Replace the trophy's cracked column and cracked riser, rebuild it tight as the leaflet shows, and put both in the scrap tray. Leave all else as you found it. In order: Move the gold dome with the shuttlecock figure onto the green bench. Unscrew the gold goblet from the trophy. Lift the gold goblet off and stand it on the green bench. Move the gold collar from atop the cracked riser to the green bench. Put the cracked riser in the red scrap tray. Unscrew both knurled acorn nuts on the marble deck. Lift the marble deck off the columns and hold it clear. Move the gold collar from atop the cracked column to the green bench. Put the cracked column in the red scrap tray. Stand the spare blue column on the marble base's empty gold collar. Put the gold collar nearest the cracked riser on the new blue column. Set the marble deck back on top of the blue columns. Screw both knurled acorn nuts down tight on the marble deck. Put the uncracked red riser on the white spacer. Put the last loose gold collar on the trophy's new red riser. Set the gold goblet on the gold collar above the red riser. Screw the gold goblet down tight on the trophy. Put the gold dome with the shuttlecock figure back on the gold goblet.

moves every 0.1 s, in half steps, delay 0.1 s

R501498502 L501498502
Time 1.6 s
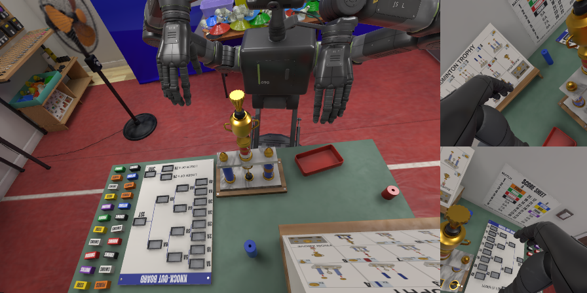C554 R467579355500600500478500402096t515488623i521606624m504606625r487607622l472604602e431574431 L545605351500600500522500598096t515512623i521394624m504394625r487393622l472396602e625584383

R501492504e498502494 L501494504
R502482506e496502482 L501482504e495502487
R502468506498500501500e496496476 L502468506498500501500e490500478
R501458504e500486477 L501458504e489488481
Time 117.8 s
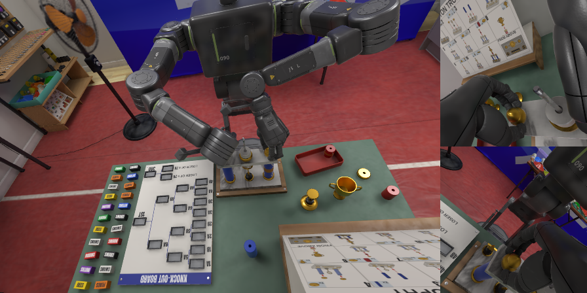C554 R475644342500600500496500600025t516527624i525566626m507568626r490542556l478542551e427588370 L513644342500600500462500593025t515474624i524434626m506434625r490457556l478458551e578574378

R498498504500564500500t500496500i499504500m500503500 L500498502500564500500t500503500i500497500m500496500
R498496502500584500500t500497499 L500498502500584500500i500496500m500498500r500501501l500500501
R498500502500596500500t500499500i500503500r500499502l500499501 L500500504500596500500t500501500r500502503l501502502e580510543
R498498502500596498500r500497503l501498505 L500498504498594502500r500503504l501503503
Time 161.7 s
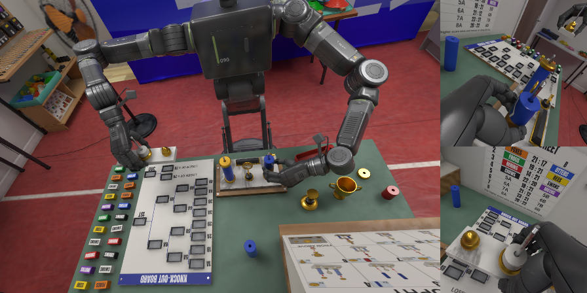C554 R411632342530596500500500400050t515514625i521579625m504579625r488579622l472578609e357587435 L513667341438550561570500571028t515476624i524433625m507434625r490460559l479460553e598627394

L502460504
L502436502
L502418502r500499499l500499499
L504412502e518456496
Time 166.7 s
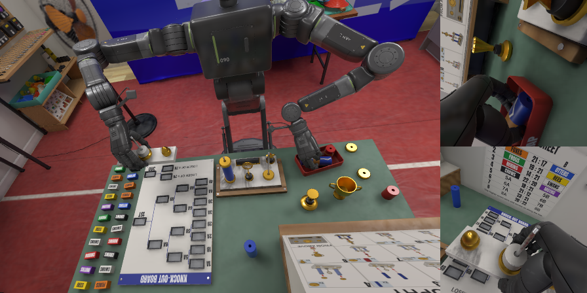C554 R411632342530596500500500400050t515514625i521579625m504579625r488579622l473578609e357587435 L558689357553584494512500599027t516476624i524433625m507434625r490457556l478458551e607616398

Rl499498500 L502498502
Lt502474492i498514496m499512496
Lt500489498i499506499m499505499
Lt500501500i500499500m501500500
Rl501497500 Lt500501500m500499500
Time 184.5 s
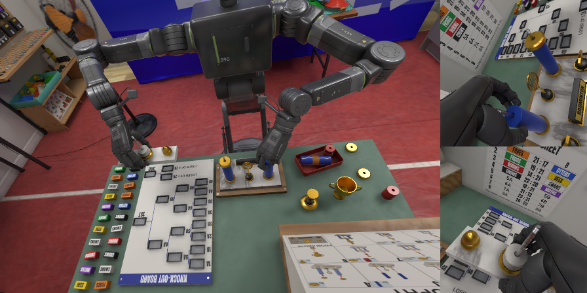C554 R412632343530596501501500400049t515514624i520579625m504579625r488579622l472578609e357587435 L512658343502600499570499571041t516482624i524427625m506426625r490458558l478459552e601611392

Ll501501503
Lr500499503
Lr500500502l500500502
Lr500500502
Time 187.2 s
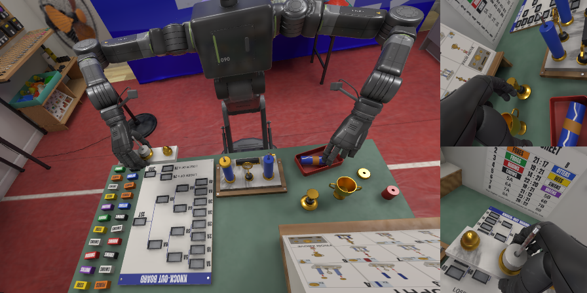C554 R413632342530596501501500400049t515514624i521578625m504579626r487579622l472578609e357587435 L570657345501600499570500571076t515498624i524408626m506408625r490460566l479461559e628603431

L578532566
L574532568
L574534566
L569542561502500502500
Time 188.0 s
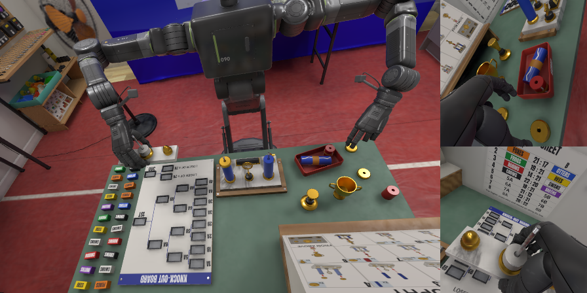C554 R413632343529596500501500400049t515514624i521578625m504579626r487579622l472578609e357587435 L599678370500600500570500571076t515498624i524408626m506408625r490460566l479461559e631595452

L507556507
L502536504
L500516500
hold
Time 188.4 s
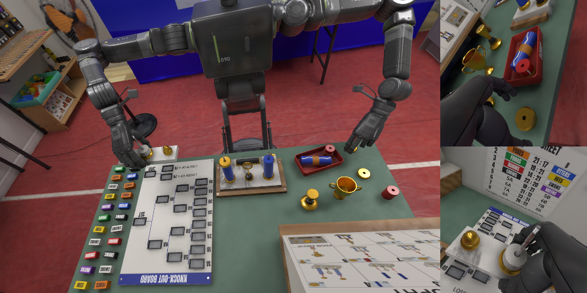C554 R413632343529596501501500400049t515514624i521578625m504579626r487579622l472578609e357587435 L600686370500600500570500571076t515498624i524408626m506408625r490460566l479461559e631597450

hold
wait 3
L498498498
hold
hold
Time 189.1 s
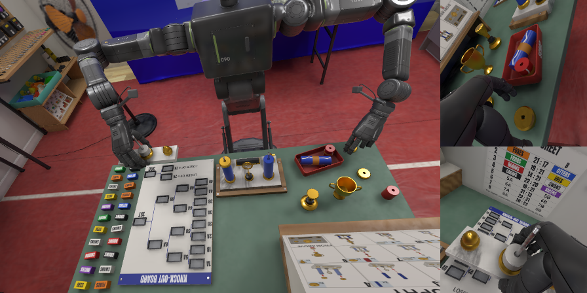C554 R413632343529596501501500400049t515514624i521578625m504579626r487579622l472578609e357587435 L599686370500600500570500571076t515498624i524408626m506408625r490460566l479461559e631597450

hold
L500512502t500495500i500504500m500505500
L498524502
L498528500t500495500i500504500m500505500
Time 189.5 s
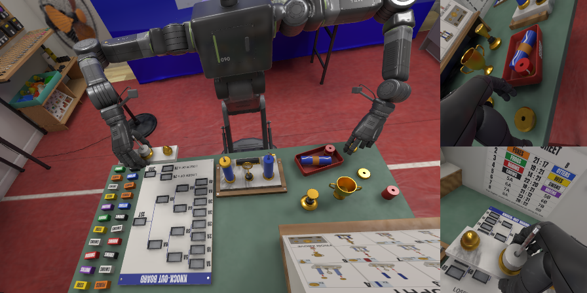C554 R413632343529596501501500400049t515514624i521578625m504579626r487579622l472578609e357587435 L599688370500600500570500571071t515496624i524410626m506410625r490460566l479461559e631598449

Rt501543486m500488497r501494499l501496500 L500520500t500495500i500504500m500505500
Lt500495500i500504500m500505500
Lt500496500i500505500m500505500
Lt499496500i500505500m500505500
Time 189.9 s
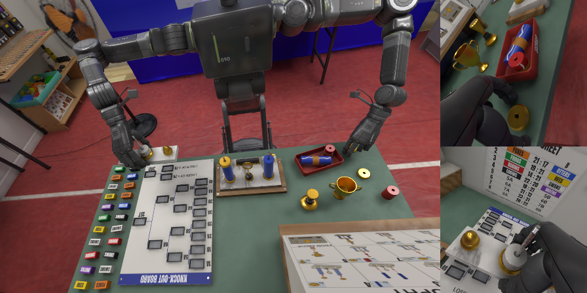C554 R413632343529596501501500400049t515514624i521578625m504579626r488579622l472578609e357587435 L599692370500600500570500571059t516490624i524415626m506417625r490460566l479461559e631599447

Lt499496500i500505500m500505500
L500500500t500496500i500505500m500505500
Lt500496500i500505500m500505500
Lt500496500i500505500m500505500
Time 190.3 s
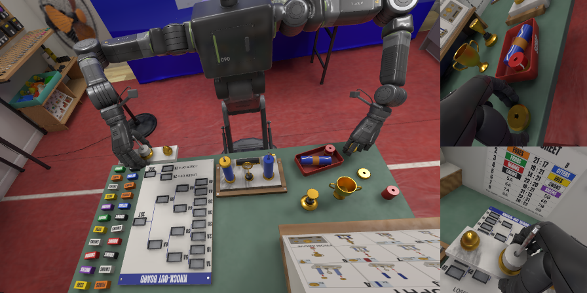C554 R413632343529596501501500400049t515514624i521578625m504579626r488579622l472578609e357587435 L599692370500600500570500571048t515486624i524422626m506423626r490460566l479461559e631599447

Lt500496500i500505500m500505500
Lt500496500i500506500m500505500
Lt500496500i500506500m500506500
Lt500501500i500506500m500500499
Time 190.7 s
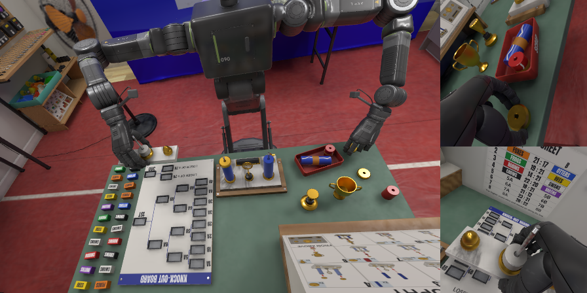C554 R413632343529596501501500400049t515514624i521578625m504579626r488579622l472578609e357587435 L599692370500600500570500571039t515482625i524429626m506429626r490460566l479461559e631599447

Lt500493499i499503499m500503499
Lt501481496i499506498m500508497r500499498l500500498
Lt502473493i498510497m500512496r500500497
Lt502479496i499509498m500510497l501500497
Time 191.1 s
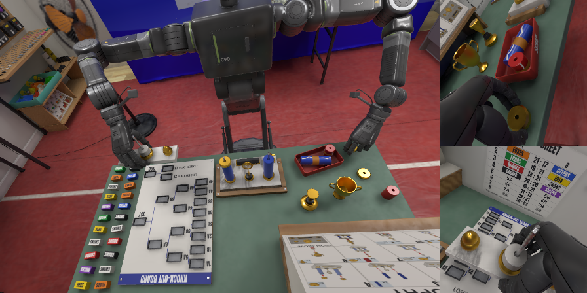C554 R413632343529596501501500400049t515514624i521578625m504579626r488579622l472578609e357587435 L599692370500600500570500571036t515480624i524430625m506429625r490460564l479460558e631599447

Lt502479496i499511498m499511497r500500497
Lt502478495m499512496r500500497l501499498
Lr500500497l500500498
Lt502477494i498511497r500500497l500500498
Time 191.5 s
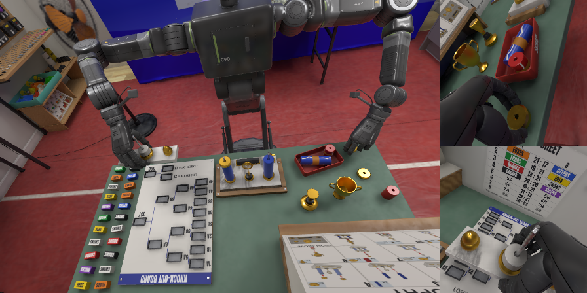C554 R413632343529596501501500400049t515514624i521578625m504579626r488579622l472578609e357587435 L599692370500600500570500571036t515480624i524430626m506430625r490460561l479460555e631599447

L500494500t502476494m500512496l500500498
L498474500i498512497r500499497l500499498
L494450499t502475494m500513496l500499498
L473432493l500499498
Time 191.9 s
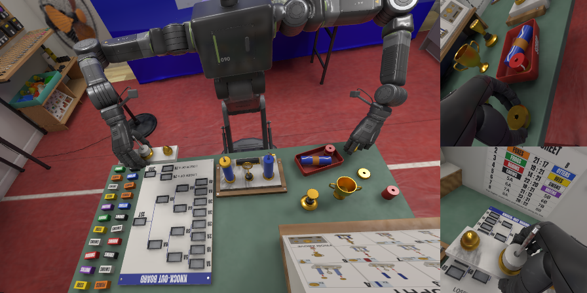C554 R413632343529596501501500400049t515514624i521578625m504579626r488579622l472578609e357587435 L599689370500600500570500571035t515480624i524430625m506430625r490460558l478459553e631597449

L450426485t502474493r500499499
L431428479t502473493i498513497m500513495l500499499
L421432475
Rt502543486i499478496 L414434471t502472492m500514495r500499499
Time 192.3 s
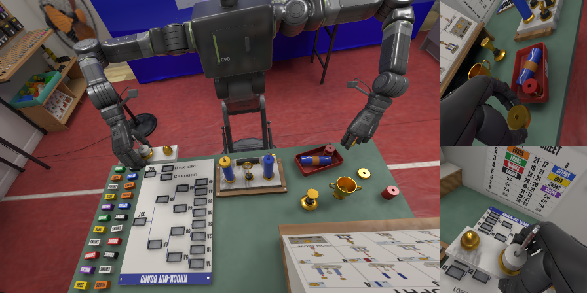C554 R413632343529596501501500400049t515514624i521578625m504579626r488579622l472578609e357587435 L587674367500600500570500571035t515480624i524430625m506430625r490459557l478458551e631597449

L416434471
L415434473t502471492i498514496r499499499
L415436475e491512441
L415440473
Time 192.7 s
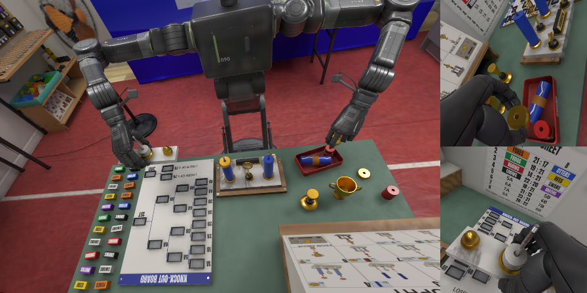C554 R412632343529596501501500400049t515514624i521579626m504579626r488579622l472578609e357587435 L569660361500600500570500571035t515480624i524430625m507430625r490458556l478458551e629600439

L412440471
L409448474
L406450470
L406454470e457504404
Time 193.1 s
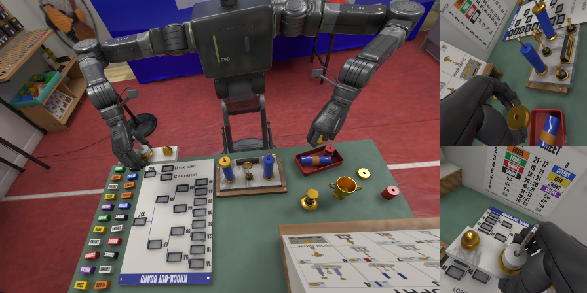C554 R412632343529596501501500400049t515514624i521579626m504579626r488579622l472578609e357587435 L550648354500600500570500571035t515480624i524430625m507430625r489458556l478458551e624603421

L404456470e451496405
L404460470
L404462472
L406468472
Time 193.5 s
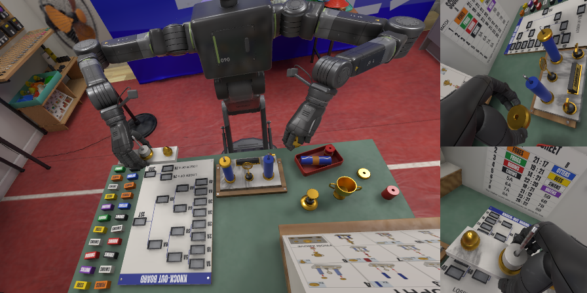C554 R412632342529596501501500400049t515514624i521579626m504579626r488579622l472578609e357587435 L526639347500600501570499571035t515480624i524430625m507430625r489458556l478458551e612603400

L413478473
L442504484
L473526493
L496524500
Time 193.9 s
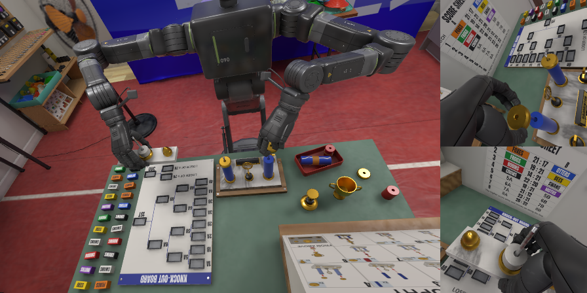C554 R412633342530596501501500400049t515514624i521579626m504579626r488579622l472578609e357587435 L513638342501600501570499571035t515480624i524430625m507430625r489458556l478458551e601604390

hold
hold
hold
hold
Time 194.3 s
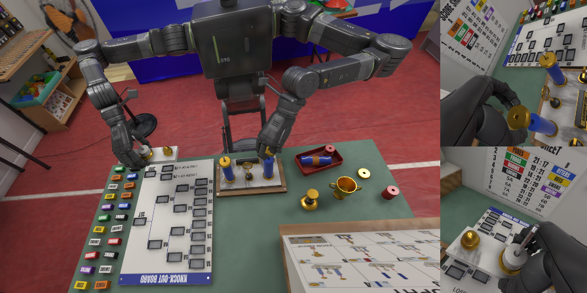C554 R412632343529596501501500400049t515514624i521579626m504579626r488579622l472578609e357587435 L513640342500600500570500571035t515480624i524430625m507430625r489458556l478458551e601604390

hold
hold
L504498504
hold
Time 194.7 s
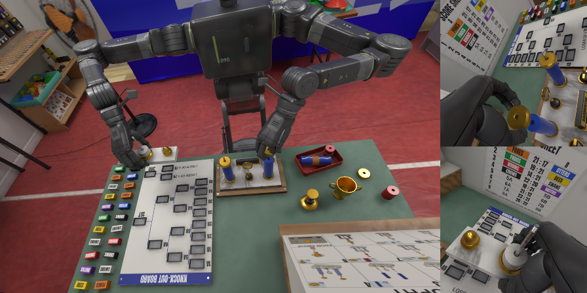C554 R412632342530596501501500400049t515514624i521579626m504579626r488579622l472578609e357587435 L513641342500600500570500571035t515480624i524430625m507430625r489458556l478458551e602604390

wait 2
L500498504
L500500504
Ri500477495l499496501 L500502504
L500506504
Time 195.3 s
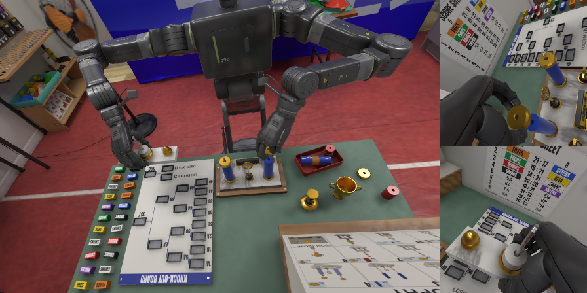C554 R412632342530596501501500400049t515514624i521579626m504579626r488579622l472578609e357587435 L512641342500600500570500571035t515480624i524430625m507430625r489458556l478458551e601605390

L502510504
Rl501498500 L502518504
L502532504
L502542502
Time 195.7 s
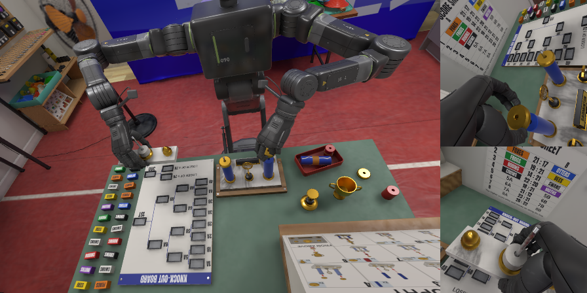C554 R412632342530596501501500400049t515514624i521579626m504579626r488579622l472578610e357587435 L512646343500600500570500571035t514480624i524430625m507430625r489458556l478458551e602607391

L502536502e498512502
L502526504
L502512504
hold
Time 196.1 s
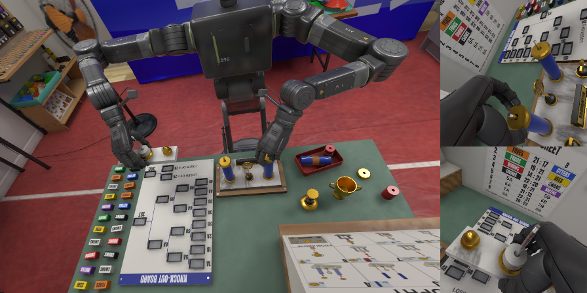C554 R412632342530596501501500400049t515514624i521579626m504579626r488579622l472578610e357587435 L512652343500600500570500571035t514480624i524430625m507430625r489458556l478458551e602609391

hold
Lt503478494i499510497m499511496
Lt501492499i500503499m500504499
Lt500501500i500499500m500499500
Lt500501500i500499500
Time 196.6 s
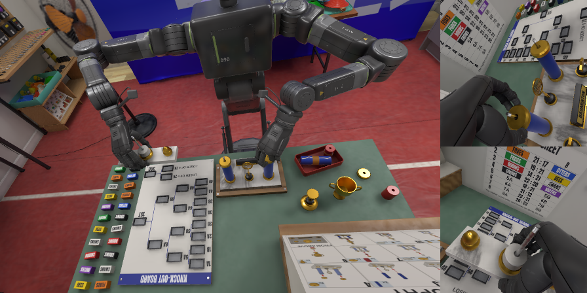C554 R412632342530596501501500400049t515514624i521579626m504579626r488579622l472578610e357587435 L512652343500600500570500571037t515481624i524430625m506429625r489458556l478458551e602609392

Lt500501500i500498500m500498500
L502498502t500502500i500498500m500498500
Lt500505500i499494500m500494500r500501501l500501501
Lt500509500i500489500m500490500r501503503l500500503
Lt500506500i500491500r500502506l500501504
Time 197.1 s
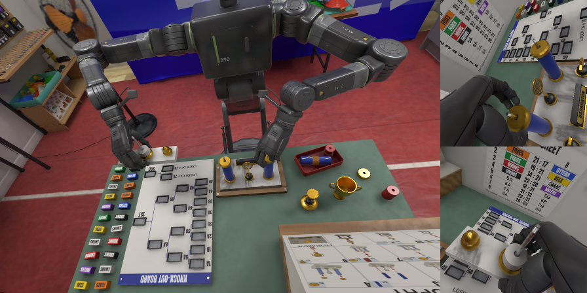C554 R412632342530596501501500400049t515514624i521579626m504579626r488579622l472578610e357587435 L512652343500600500570500571051t514487625i524422625m506422626r490459557l478459552e602609391

Lt501503500r500501505l501502506
Lr500500503
Lr500500502l501500502
Lr500500502l500500502
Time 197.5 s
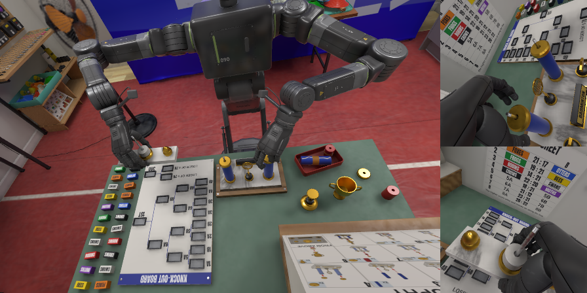C554 R412632342530596501501500400049t515514624i521579626m504579626r488579622l472578610e357587435 L512652342500600500570500571058t515490625i524417625m506417626r490460564l478460558e602609391

Lt500499500r500500502
Lr500500502
Lr500500502l501501501
hold
R506492503 L502494502
R525494503 L504474504
R551494502 L506452503
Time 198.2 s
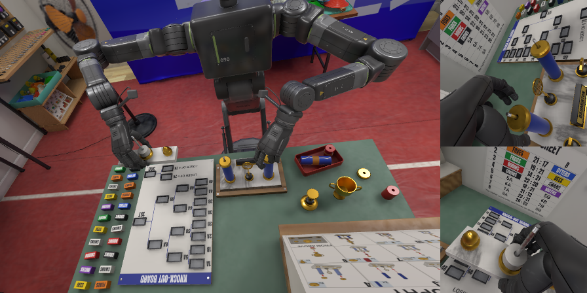C554 R414632343530596501501500400049t515514624i521579626m504579626r488579622l472578609e358586434 L512650343500600500570500571058t515490625i524417625m506417626r490460566l479461560e602609391

R577494502 L521438506500504500500
R595492502 L541432509500508500500
R605492502e529462436 L564432513500510500500
R605492502e537458432 L578438515500512500500
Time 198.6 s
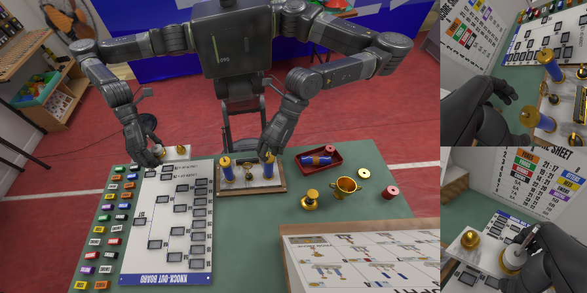C554 R429632342529596501501500400049t515514624i521579626m504579626r488579622l472578609e362580423 L518638343500600500573500569058t515490625i524417625m506417626r490460566l479461560e607602395

R603494503500498498500e541464431 L586442517500514500500
R601494503e548466428 L586440517500514500500
R601494503e554468428 L584442517500514500500
R601494503e564470426 L582442517500514500500
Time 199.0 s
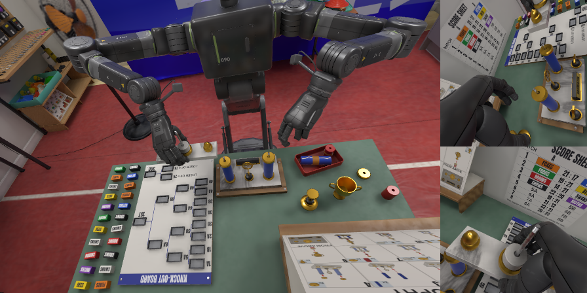C554 R454632342530595501502500400049t515514624i521579626m504579626r488579622l472578609e372573407 L538624347500600499580500560058t515490625i524417625m506417626r490460566l479461560e617598407

R601496503e570474428 L582444517502514500500
R601494501e575476431 L576446516502514500500
R601494501t500543486m501487496l500498500e579480435 L562456511500510500500
R599496501500500498500e582486441 L541470509500506500500
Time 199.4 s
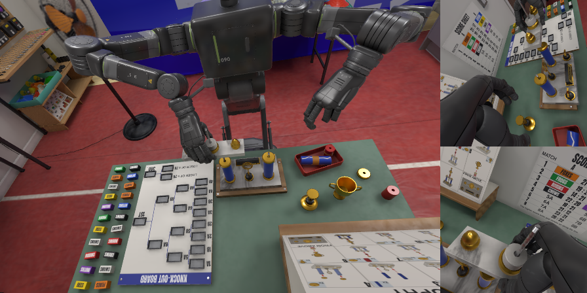C554 R474632342530595501502501400049t515514624i521579626m504579626r488579622l472578609e388568392 L553614349500600500585500553058t515490625i524417625m506417626r490460566l479461560e622595415

R591504502e583496447 L519484506
R579514503e574500456 L504492504
R549526503e549512468
R518530502e522518481
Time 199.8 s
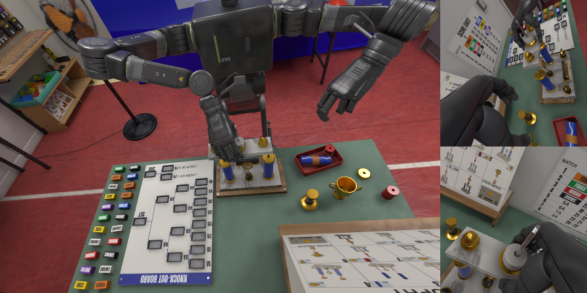C554 R493636342530595501502501400049t514514624i521579626m504579626r488579622l472579609e403568383 L557612350499600500586501551058t515490625i524417625m506417626r490460566l479461560e622594416

R498520502e505512493
hold
hold
hold
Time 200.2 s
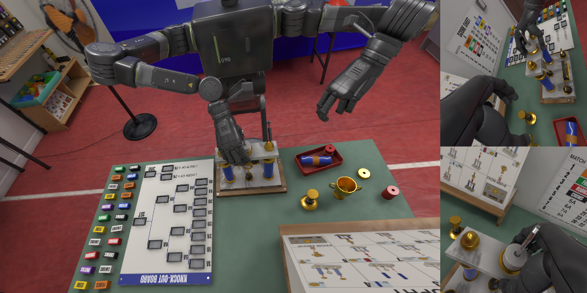C554 R494640342531595501502501400049t514514624i521578626m504579626r488579622l472579609e404570382 L557612350500600500586500551058t515490625i524417625m506417626r490460566l479461560e622595416

Rt502542486l500497500
hold
L496498502
R492496503 L494498503
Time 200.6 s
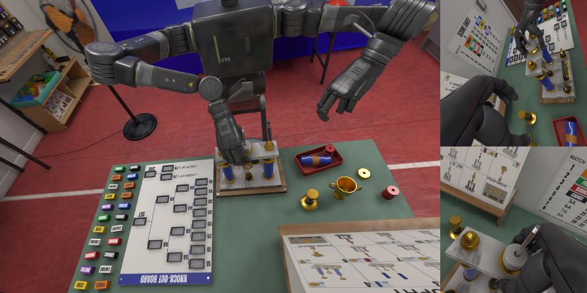C554 R494640342531595501502501400049t514514624i521578626m504579626r488579622l472579609e404570382 L557612350500600500586500551058t515490625i524417625m506417626r490460566l479461560e622595416

hold
hold
hold
hold
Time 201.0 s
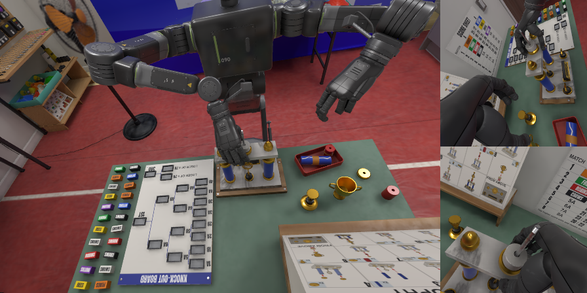C554 R493640342531595501502501400049t514514624i521578626m504579626r488579622l472579609e403570382 L556612350500600500586500551058t515490625i524417625m506417626r490460566l479461560e622595416

R498498502
R498502502
R498504502500502498500
R496500502
R496500502
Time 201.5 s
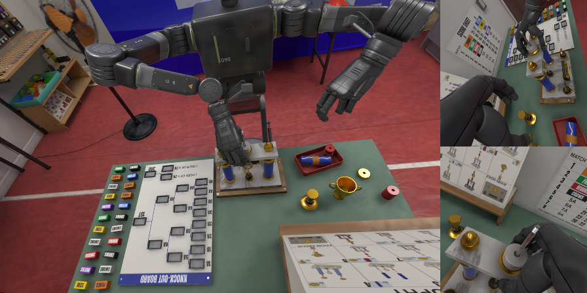C554 R494642342531595501501501400049t514514624i521578626m504579626r488579622l472579609e404571381 L557612350500600500586500551058t515490625i524417625m506417626r490460566l479461560e622595416

R496500502t503543486m501488497l500496500
R498502502
R498502502
R498504504
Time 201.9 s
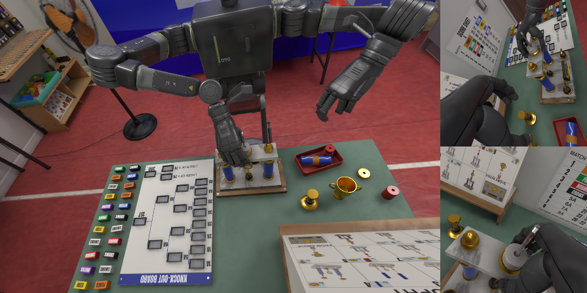C554 R494643342531595501501501400049t515514624i521579626m505579626r488579622l472578609e404572381 L557612350500600500586500551058t515490625i524417625m506417626r490460566l479461560e622595416

R496506502
R496506502
R496506502
R498506502
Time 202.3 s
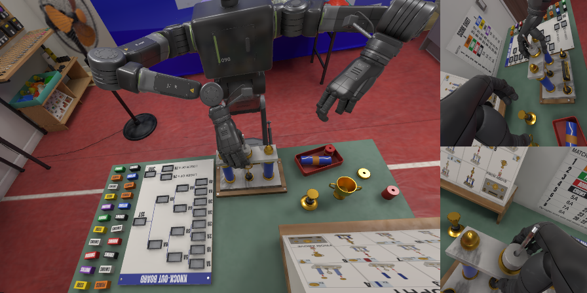C554 R493645342531595501501501400049t515514624i521579626m505579626r488579622l472578609e404574380 L557612350500600500586500551058t515490625i524417625m506417626r490460566l479461560e622595416

R498506502
R498506502
R498506502
R498504502
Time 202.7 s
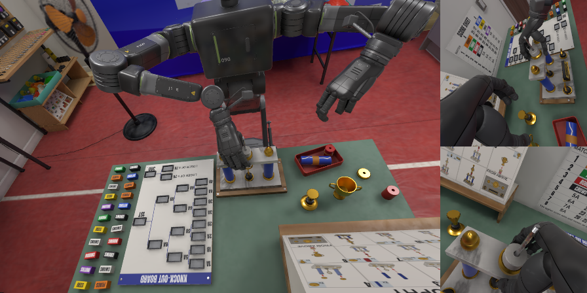C554 R494648342531595501501501400049t515514624i521579626m505579626r488579622l472578609e404576380 L557612350500600500586500551058t515490625i524417625m506417626r490460566l479461560e622595416

R496500502
hold
L496498502
hold
R498500502t501533492i499483497m500491498r500496499l500497500
Rt500512498i500494499m500497499r500498500l500499500
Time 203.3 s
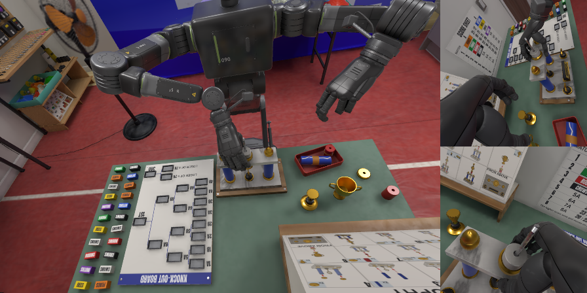C554 R494649342531595501501500400050t515514624i521579626m504579626r488579621l472578609e404576380 L556612350500600500586500551058t515490625i524417625m506417626r490460566l479461560e622595416

Rt500499500i500501500m500501500r500501500l500501500
Rt500499500i500501500m500501500r500502500l500502500
Rt500499500i500502500m500502500r500502500l500502500
Rt500499500i500502500m500503500r500503500l500503500
Rt500495500i500506500m500505500r500505500l500505500
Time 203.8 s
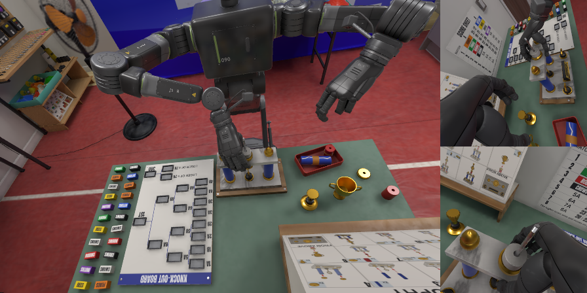C554 R494649342531595501501500400056t515511624i521581626m504582626r488581621l472581609e404576379 L556612350500600500586500551058t515490625i524417625m506417626r490460566l479461560e622595416

Rt500491500i500510500m500510500r500510500l500510500
Rt500491500i500510500m500511500r500511500l500510499
Rt500495500i500505500m500506500r500507500
Rm500501500r500501500l500502499
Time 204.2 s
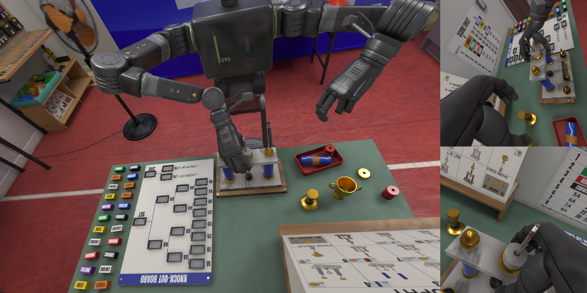C554 R494649342531595501501501400076t515502624i521592626m504593626r488593622l472592608e404576379 L556612350500600500586500551058t515490625i524417625m506417626r490460566l479461560e622595416

hold
Rt500501500
hold
hold
R490480503e497484506
